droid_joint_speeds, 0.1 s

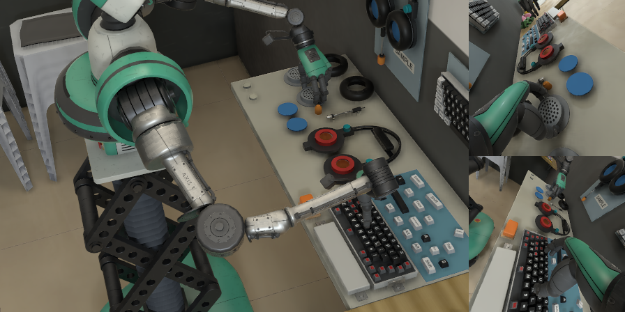R joints 18 56 -7 89 91 -83 -67, 446 -367 86, 1 0 -100, 34 94 0, 71, tips 15 4 124, 24 90 125, 6 90 125, -10 40 66, -21 39 59. L joints 66 44 -80 74 108 -55 -64, 524 164 18, 0 1 -100, -17 98 1, 59, tips 15 -8 124, 24 -82 125, 6 -83 125, -10 -40 63, -21 -39 57. Torso joints 327. Base. Camera -58 -1369 1249, 16 73 -66, 95 -29 -9

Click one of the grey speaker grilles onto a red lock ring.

[0.00, 0.00, 0.00, 0.00, 0.00, 0.00, 0.00, 0.25, 0.000, 0.000, 0.000, 0.000, 0.000, 0.000, 0.000, 0.000, 0.000, 0.000, 0.000, 0.000, 0.000, 0.000, 0.000, 0.07, 0.06, 0.02, 0.12, -0.02, -0.06, 0.10, 0.54, 0.000, 0.000, 0.000, 0.000, 0.000, 0.000, 0.000, 0.000, 0.000, 0.000, 0.000, 0.000, -0.003, -0.001, -0.010, 0.000, 0.000, 0.000, 0.00]
